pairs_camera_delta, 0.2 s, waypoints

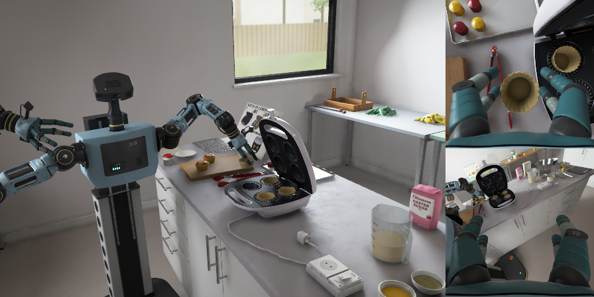R -532 -33 1161, 93 33 18, -1 50 -87, 112, tips 19 -66 131, 19 66 131, -19 66 131, -19 -66 131. L 127 42 1680, 53 77 36, 21 29 -93, 64, tips 19 40 131, 19 -40 131, -19 -40 130, -19 41 131. Base. Camera 700, -5 -95 -30

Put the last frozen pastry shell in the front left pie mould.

R: position x=+0 y=+0 z=+0 | L: position x=-16 y=+24 z=-69 rotation rx=-0.3 ry=+3.1 rz=+1.8 grip=+1 thumb thumb_x=+0 thumb_y=+0 thumb_z=+0 index index_x=+0 index_y=+0 index_z=+0 middle middle_x=+0 middle_y=+4 middle_z=+1 ring ring_x=+0 ring_y=-5 ring_z=+0 | base forward=+0 left=+0 turn_left=+0.0
